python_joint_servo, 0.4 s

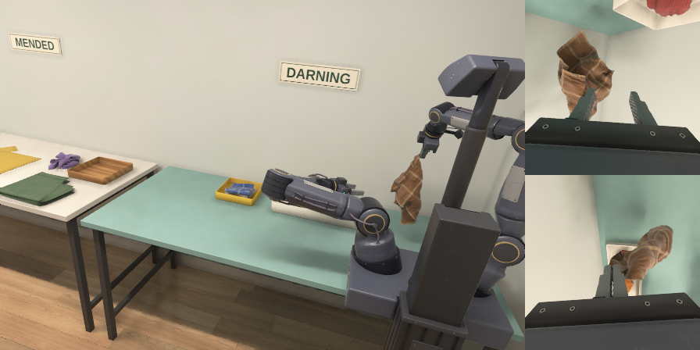R joints -81 23 -41 86 -20 67 133, 430 17 449, 50 1 -87, -87 -2 -50, 2. L joints 105 56 82 124 -165 -36 -109, 394 246 254, 57 -80 -17, 82 58 0, 55. Torso joints 558. Base. Camera -1005 308 861, 89 24 -40, 29 -95 8
right.servo_j([-1.413, 0.393, -0.719, 1.510, -0.355, 1.164, 2.324])
right.gripper.move(0.002)
left.servo_j([1.832, 0.975, 1.426, 2.169, -2.878, -0.624, -1.910])
left.gripper.move(0.055)
torso.move(0.558)
base.move(0.000, 0.000, 0.000)

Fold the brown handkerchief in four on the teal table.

right.gripper.move(0.003)
base.move(-0.001, 0.032, 0.000)
